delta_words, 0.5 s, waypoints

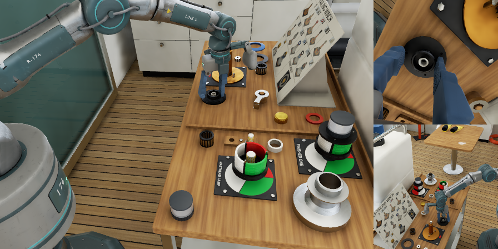R 81 615 911, 0 100 -1, 97 1 24, 60. Camera 634, -4 64 77, 100 7 0

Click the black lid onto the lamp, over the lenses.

R right 0 close 26
